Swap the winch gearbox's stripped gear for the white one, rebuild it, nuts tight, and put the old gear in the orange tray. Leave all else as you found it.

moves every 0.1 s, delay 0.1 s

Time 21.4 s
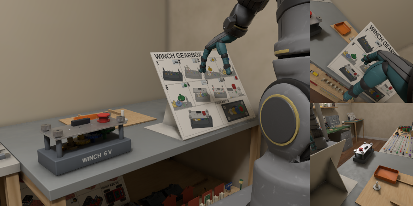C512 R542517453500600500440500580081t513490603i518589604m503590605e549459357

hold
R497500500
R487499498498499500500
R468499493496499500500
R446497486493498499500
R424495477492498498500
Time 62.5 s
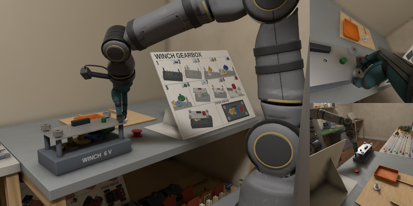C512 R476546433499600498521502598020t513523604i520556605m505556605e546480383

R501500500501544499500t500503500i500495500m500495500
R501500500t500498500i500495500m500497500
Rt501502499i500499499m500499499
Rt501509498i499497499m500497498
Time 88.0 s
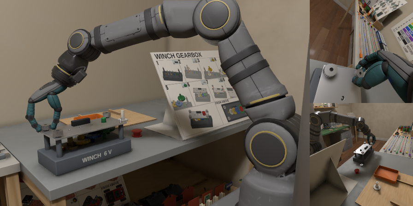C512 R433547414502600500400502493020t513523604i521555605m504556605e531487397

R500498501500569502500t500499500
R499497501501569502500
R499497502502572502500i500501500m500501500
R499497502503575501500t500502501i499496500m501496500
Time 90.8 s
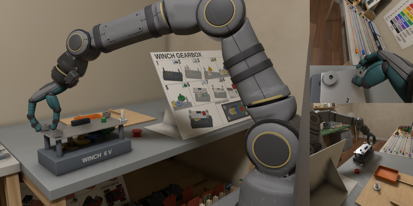C512 R433547414503600500401503513024t513521604i520557605m505558605e532486393

R499496501501570502500m500501500
R499496502502573502500i500501500
R499497503503575501500t500504500i499495500m500497500
R499497503503577501500t500505500m500495500
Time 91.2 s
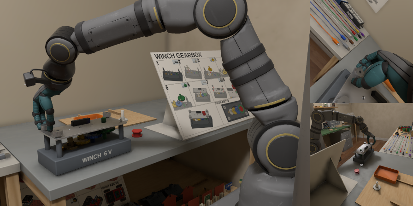C512 R433547414501600497446503584025t513521604i520558606m505559605e526487381

R500498502503571500500i500494500
R501498500503550500500t500504500i500494500m500496500
R501499500502527500500t500499500i500499500m500495500
hold
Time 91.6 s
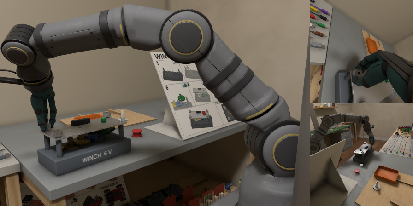C512 R433546414500600499505501600018t512523605i521553606m505554605e512497378

Rt501505499i499495499m500499500
Rt502512497i499492498m500497498
Rt502513496i499491497m500496497
R501500500500492500500t501512497m500495497
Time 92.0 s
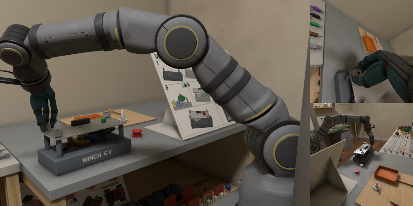C512 R433546414500600500507500600015t512525604i521553606m505553605e512497378

R500499500500480500500m500495498
R500499501500462500500
R500499501500445500500i498491498
R501499500499433501500
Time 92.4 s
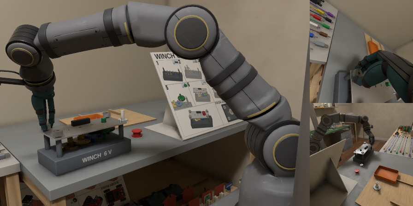C512 R433546414501600500474500597015t511525604i521552606m505552605e519491379

R501499500499427501500t502512497
R501500499499427501500t503514496i498491497m500495498
R501500500500430501500t503515495i498489496m500494497
R501500500500432501500t503515495i498488496m500493497
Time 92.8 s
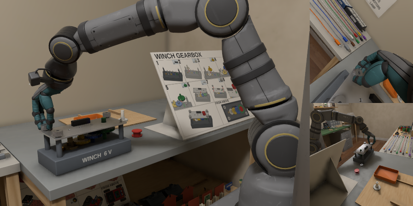C512 R433546414502600499413502549015t512526604i520553606m505553605e531484386

R500500500500431501500m500492497
R500499500499429501500
R500499500499426502500
R500499500498429502500
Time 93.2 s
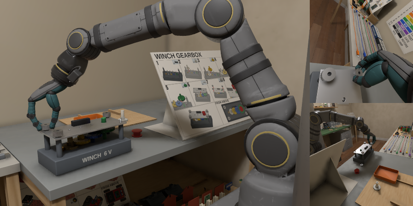C512 R433546414502600501401502486015t512526604i521553606m505553605e532486394

R501499500497438502500
R501499500498462501500t502510498i499494498m500496499
R502499500498502500500t500502500i500499500m500500499
R502500500499539500500t500500499i500501500m500502500
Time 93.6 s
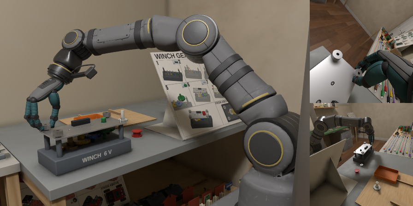C512 R432546414500600500427500431015t512524605i521552606m505552605e524496407

R502500500500563500500t500500499i500502500m500502500
R502500501500572500500t501499500i500503500m500502500
R501499502500572500500t501498500i500504500m500503500
R501498502500570501500t501496500i500507500m500505500
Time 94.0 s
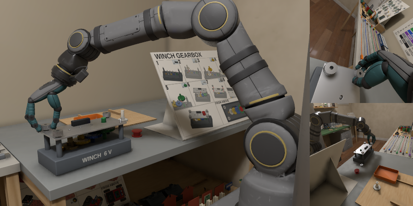C512 R433547414502600500401502487020t512522604i521554606m506556605e530488398

R500498501500569502500t501498500i499505499m500505500
R500497501501569502500m500503500
R499497501502571502500m500500501
R499497503502574502500t500502500i500499500m500499500
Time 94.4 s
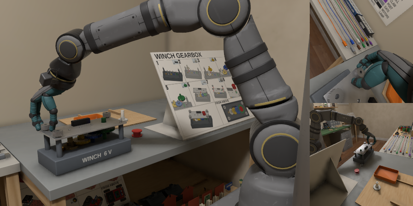C512 R433547413502600498424503565028t513520604i520560605m506560605e529485383

R499497503503577501500t500505500i500496500m500495500
R500497502503576501500m500495500
R500498501503550500500t500504500i500496500m500495500
R501499500503514501500t500499500i500496500m500495500
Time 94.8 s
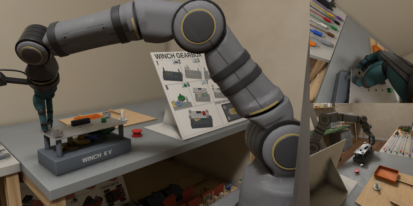C512 R433546414500600498486502599020t512523604i520556605m506556605e519491379

R501499501501476501500i500496500m500497500
R501499501500449500500i500496500m500500499
R501499500500434500500t500502500i500499500m500498499
R501499499500427500500t501509498i499497499m500495498
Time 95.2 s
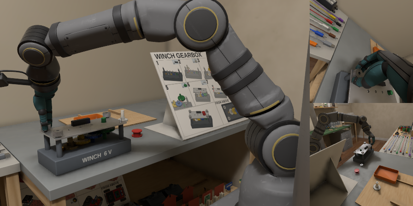C512 R433547414501600499455501589019t512522604i520553606m506554605e523488380

R502499499500427501500t501515496i499494498m499493498
R501498500500429501500t501515495i499492497m499492497
R501498501500431502500t501513496i499491497m500491497
R500498501500431502500
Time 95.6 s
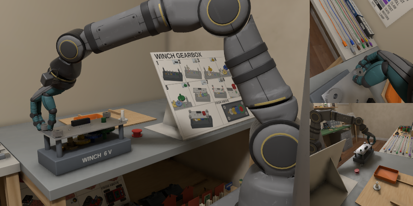C512 R433547414502600500405502531015t513526604i520554605m505553605e532484388

R500498501499429502500
R500498500498426502500
R500497500497429502500
R500498500497439502500
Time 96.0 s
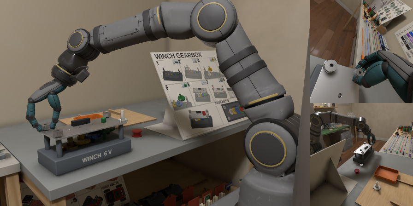C512 R433547414501600501411502455015t513525604i520553605m506553605e528491402

R501498500498466501500t501508498i499496499m500496498
R501498500499507501500t500502500i500501500m500501500
R501498500500542500500t500500499i500502500m500502500
R502498500500565500500t500500499i500502500m500502500
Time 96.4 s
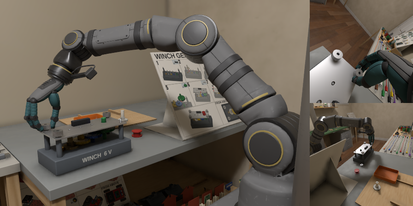C512 R433546414501600500418500443018t512523604i520553605m506554605e526494405

R502499501500572500500t501499499i500503500m500502500
R502499501501572501500t501499500i500503500m500503500
R501498502501570501500t500498500i500503500m500503500
R500497501501569502500m500503500
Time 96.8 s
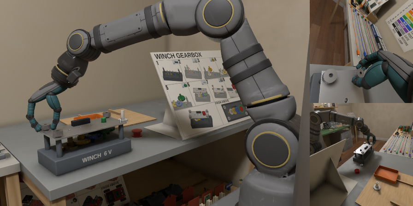C512 R433547413503600500401503517023t513522604i520557605m506558605e532485390

R499497502501570502500
R499496502502572502500
R499496503503575502500t500500501i500499500m500498500
R499496503503577502500t500503501i500496500m500495500
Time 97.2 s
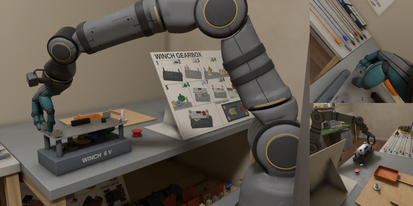C512 R433547413502600497441503580025t512521604i520558605m506559605e526487381

R500497502503575501500m500495500
R501498501503556501500t500505500i500496500m500495500
R501499500502533500500t500505500i500496500m500495500
Rt500501500i499500500m500499500
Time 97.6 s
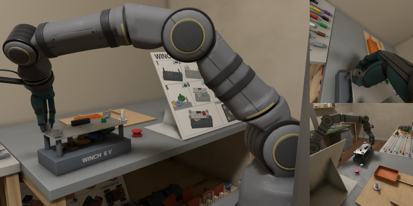C512 R433546414500600499503501600018t512524605i521554605m506554606e513496378

R501499501501505500500t501506498i499498499m499496498
Rt502512496i499494498m499494497
Rt502516494i499492497m499492496
R501499501t502515495
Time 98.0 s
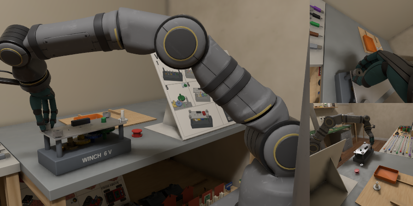C512 R433546414500600500507500600015t512526604i520554605m505553605e512497378

R501499501500495500500i498491498m500492497
R501499502500484500500i498492498
R501499502500468500500
R501499502499450500500
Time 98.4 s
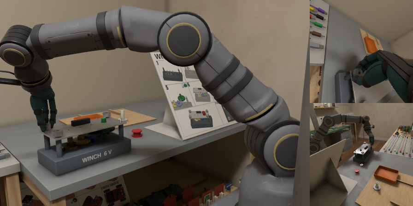C512 R433546414500600500494500600015t513525604i520553605m505552605e515494378

R501499501499436500500
R501499501499428501500
R501499500500426501500
R501499500500428501500
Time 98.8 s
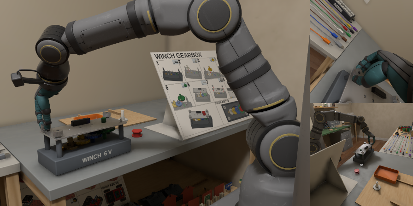C512 R433546414501600499436502577015t514525604i520553605m505552605e526487381

R501499500500430501500
R500499501500431502500t499515495i499491497
R500499501500429502500
R500499500499427502500
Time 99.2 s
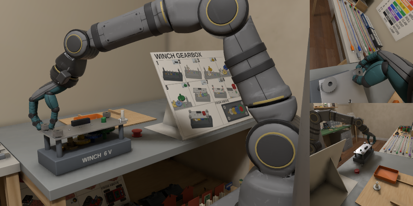C512 R433546414502600501400502502015t513526604i520554605m505553605e532486393

R500499500498426502500
R500499501498435502500
R501499501498452502500t501511497i499494499m500494498
R501499500499490501500t501504499i500498499m500498499
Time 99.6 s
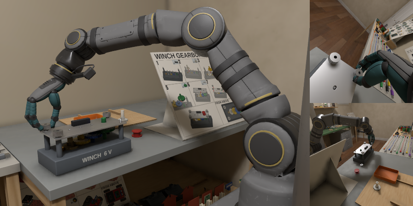C512 R433546414501600501420501440015t512526604i520553605m505553605e526493404

R501499500499528500500t501500500i500501500m500501500
R501499500499557500500t500499500i500502500m500502500
R501499501500570500500t500499500i500502500m500502500
R501499501500572500500t500499500i500503500m500502500
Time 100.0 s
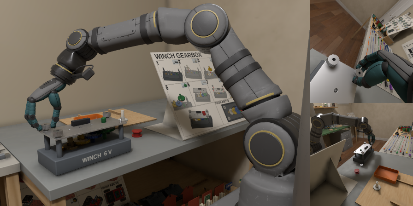C512 R433546414501600500408501462019t511523604i520555605m505555605e528492403

R501498501500570501500t500497500i500503500m500503500
R500498500500568502500m500503500
R500497500501568502500
R499497501502570502500t501499500
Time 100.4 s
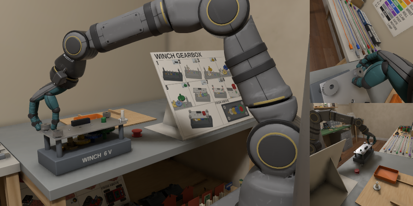C512 R433547414502600498411503545025t511521604i520558605m505559605e532484386

R499497502502573501500t501499500i500501500
R499497502503576501500t501505500i500496500m500495500
R499497502503577501500
R500498500503559500500i500496500m500495500
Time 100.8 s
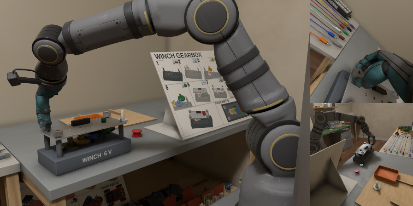C512 R433546414501600498461503592021t512523604i520557605m505556605e524488381

R500498500502525500500t500499500i500496500m500495500
R501499500501487500500t501499500i500496500m500495500
R501499501501456500500i499495500m500499500
R501499500500437500500t501508498i499499499m500498498
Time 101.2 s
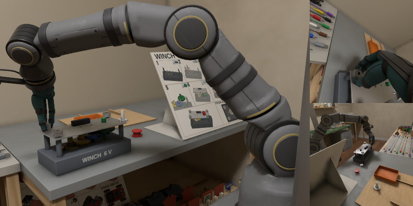C512 R433546414500600499485501599018t512522605i521552605m505552606e516493378

R501500499500428501500t501515496i499497498m500496497
R501500499500426501500t501519495i499494498m500493497
R501499500500429501500t500516495i499492497
R500499501500431501500t500514496m500491497
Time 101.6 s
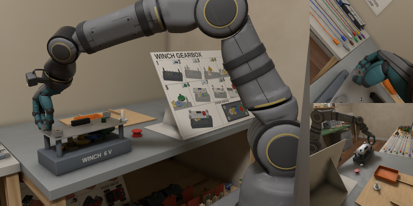C512 R433546414502600499415502553015t513526604i521554605m505553605e531484385

R500499501500431502500t500513496i498491497
R500498501499429502500
R500498500499427502500
R500498500498427502500
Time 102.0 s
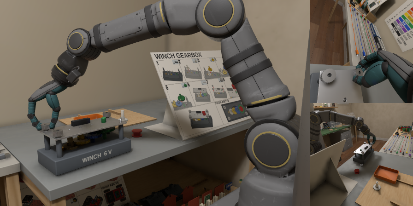C512 R433546414502600501402502479015t512526604i520554605m506553605e531488397

R501498501498436502500
R501499501498455501500t501510497i499495499m499494498
R501499501499495501500t500504499i500499499m500499499
R501499500500532500500t500500499i500501500m500501500
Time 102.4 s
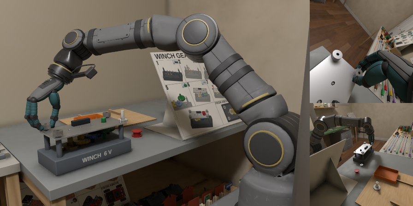C512 R433546414500600500427500431016t512525604i520553605m505552605e524496407

R501499500500560500500t500499500i500502500m501502500
R502499501500571500500t500499500i500502500m500502500
R502499501500572501500t501499500i500503500m500503500
R501498501500570501500t500497500i500503500m500504500
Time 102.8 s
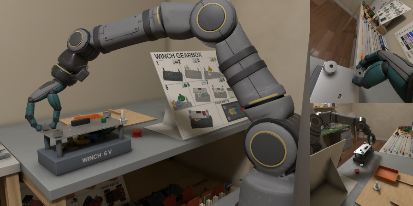C512 R433547414502600500400502493021t512523604i520556605m506556606e531486395

R501497501500568502500i500502500
R500497501501569502500t500498500
R499496502502571502500m500501500
R499497502503574501500t501501500i500501500m500499499
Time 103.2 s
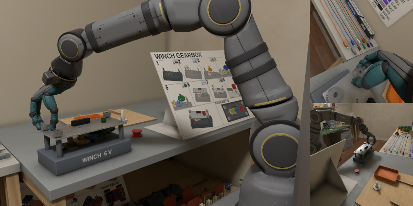C512 R433547413502600498416503555026t512520604i520558605m506559606e532484386

R499497503503576501500t501505500i500497500m500494499
R499497502503577501500m500495500
R500498501503562500500t500504500i500496500m500496500
R501499500503540500500t500499500i500496500m500495500
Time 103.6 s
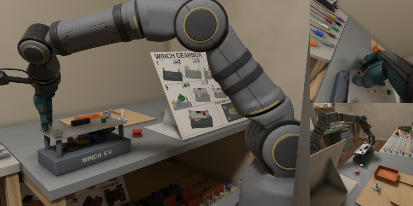C512 R433546414500600498491502600019t512523605i520555605m506554605e516494378

R501499500
Rt501501500i500500501m499499500
Rt501508498i499499499m499498498
Rt501514496i499495498m499495497
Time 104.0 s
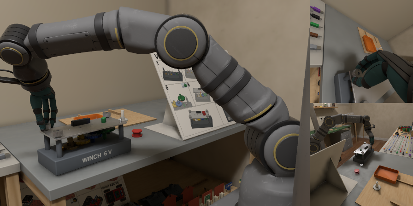C512 R433546414500600500507500600018t513523604i520554606m505553606e512497377

R501499501500497500500t502516495i499493497m500492496
R501499501500487500500t501512496i499494498m500493497
R500499501499473500500t501509498i499495499m500495498
R500499500499455500500i499496499
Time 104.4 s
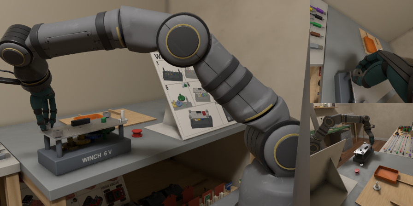C512 R433546414500600500496500600016t513525604i520553605m505552605e514495378

R500499500499440500500
R501499500500430501500
R501499499500426501500t501511497i500495499
R501499499500428501500t501512496m500494498
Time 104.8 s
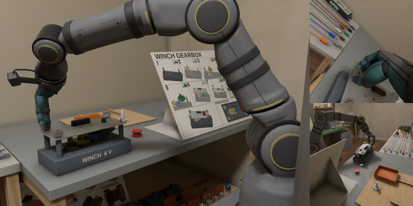C512 R433546414501600499433502574016t513525604i520554605m505553605e528486382

R501499500500431501500t501514496i499492498m500492498
R500499500500432501500t500513496m500491497
R499499500500430502500
R499499500499427501500
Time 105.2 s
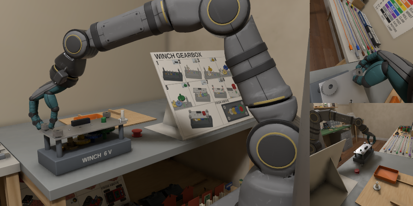C512 R433546414502600501400502507015t512526604i520554605m505553605e532485391

R500499500498425502500
R500499500498432501500
R501499500497444501500t502513496i499494498m500493497
R501499500498478501500t501506498i500498499m500497499
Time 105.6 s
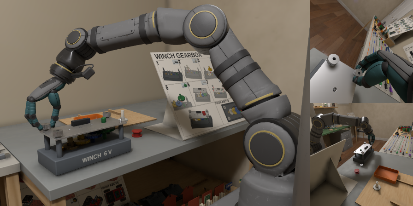C512 R433546414501600501418501443015t512525604i520553605m505552605e527492403

R501500500499518500500t500501500i500501500m500501500
R501500500499551500500t499500500i500501500m500502500
R502500500500568500500t500499500i500502500m500502500
R502500501500572500500t500499500i500503500m500503500
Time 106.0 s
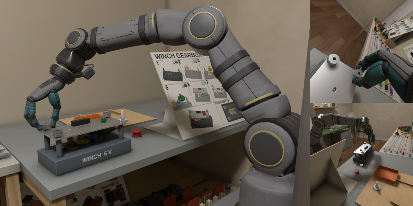C512 R433546414501600500406501466019t511522604i520554605m506554605e529489400

R502499501500571501500t501497500i500504500m500504500
R501498501500569501500t500498500
R500497501500568502500i500502500m500502500
R499497501501570502500
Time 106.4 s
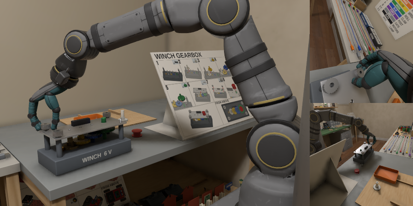C512 R433547413502600499408503540025t512521604i520558605m506558605e532484386

R499497502502573501500m500499500
R499497502503575501500t501505500i500497500m500496500
R499497503503577500500i500496500m500495500
R500498501503567500500t501505500i500496500m500495500
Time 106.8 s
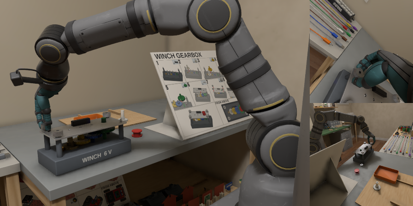C512 R433546414501600498464502593020t512524604i520556605m506556605e522489379

R500499500503536500500t501504500i500496500m500494500
R501499500502499500500t501499500i500496500m500499500
R501500501501464500500t501502499i499500500m500498499
R501500501500442500500t501509498i499497499m499495498
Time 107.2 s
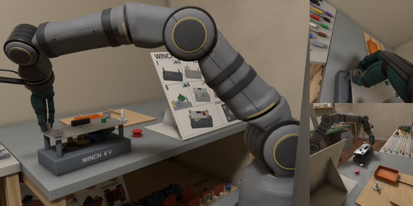C512 R433546414501600499482501598018t513523605i520554606m506554606e518492378

R501500500500430501500t501515496i499495498m499492497
R501499500500427501500t501517495i499493498m500492497
R501499500500428501500t500516495i499493498m500491497
R501499501500431501500i499492498m500491496
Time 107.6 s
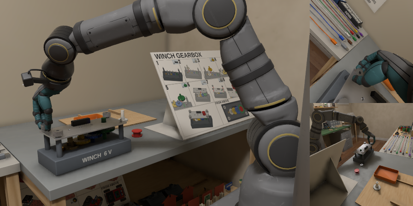C512 R433546414501600499424502565015t514526604i520554605m505553606e528486382

R500499501500431501500
R500499501499430502500
R500499501499427502500
R500498500498426502500
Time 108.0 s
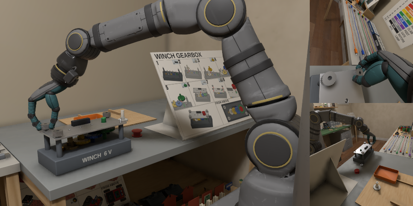C512 R433546414502600501400502495015t513526604i520553605m505553605e532485392

R500498501498433502500
R500499501498446501500t499513496i499494498m500492497
R500499501498482501500t500506498i500498499m500497499
R500499500499521500500t500501500i500501500m500501500
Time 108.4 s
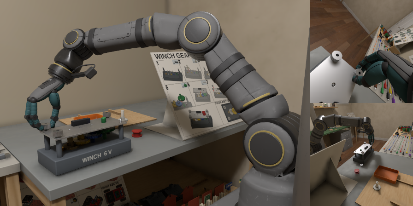C512 R433546414500600501427501431016t513525605i520553605m505553605e523497407

R501499500499553500500t500500499i500502500m500502500
R501499500500569500500t500499500i500503500m500503500
R502499500500572500500t501499500i500503500m500503500
R501498501500571501500t501497500i500504500m500504500
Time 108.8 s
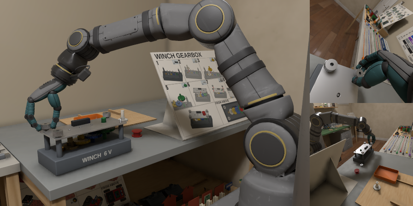C512 R433546414502600501403502478020t512523604i520555605m505555605e529489399

R501498501500568502500
R500497501500568502500m500502500
R499497501501570502500t500499500
R499497502502573501500
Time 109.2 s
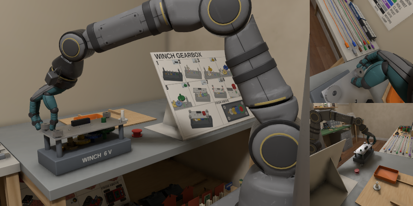C512 R433546413502600498413502550026t513520604i520559605m505559605e532484386

R499497502503575501500t500505500i500496500m500495500
R499497502503577500500
R500498501503569500500t500505500i500496500m500495500
R501499500502547500500t499504500i500496500m500494500
